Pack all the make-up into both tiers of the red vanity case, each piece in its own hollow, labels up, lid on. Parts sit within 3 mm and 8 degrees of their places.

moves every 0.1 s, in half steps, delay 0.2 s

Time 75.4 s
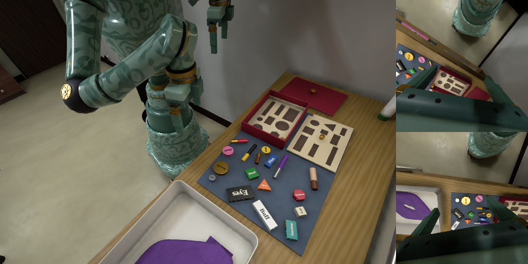C548 R487595352501600501536499593110e421570352 L513580428500600499536500593110e541508493

hold
R497502500
R494518495498502504500
R486544488493506510500
R471574482488508517500 L498498501
R452602477484508525500
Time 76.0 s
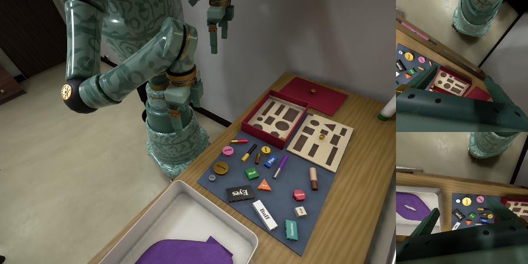C548 R486597352499600500537501593110e420571353 L513580428500600499536500593110e541508493

R426626476478508534500e469542549
R396644479471504545500e461548560
R361652491467498556500e451548573
R331644504465488562500e441544584
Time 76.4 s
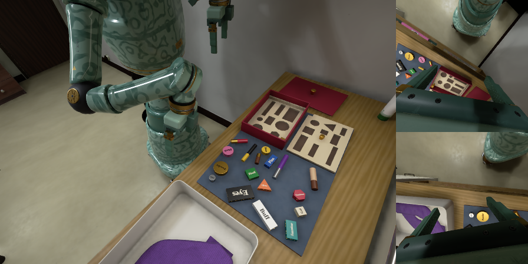C548 R475620347478597488541521589110e416577359 L513580428500600499536500593110e541508493

R305628519464476571500e429536595
R290602535466464574500e422526603
R291570553471450578500e417512609
R301542570477438578500e415500613
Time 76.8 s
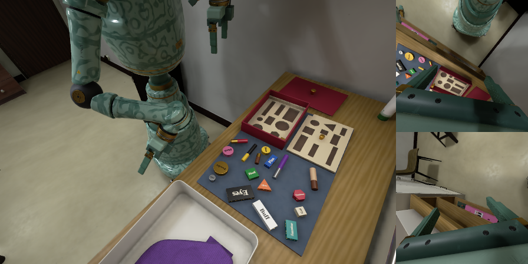C548 R434651349438566458507558581110e401588382 L513580428500600499536500593110e541508493

R325518587484428578500e418488616
R353500601493424573500e422476615
R384490612503422566500e429464608
R412486621511424557500e439454598
